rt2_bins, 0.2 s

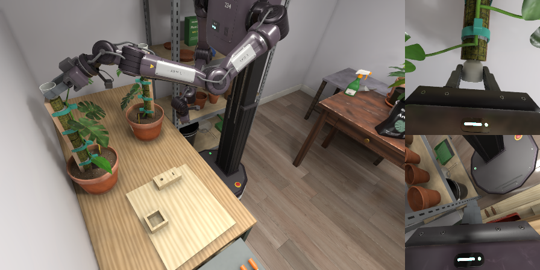R 224 -88 815, -44 -23 -87, 36 84 -40, 0. L 822 62 1274, 86 -17 -48, 19 98 0, 42. Base. Camera 780 789 1665, -45 -58 -68, -83 55 8

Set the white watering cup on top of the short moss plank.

0 128 128 128 128 128 128 254 123 129 128 128 128 128 162 128 128 128
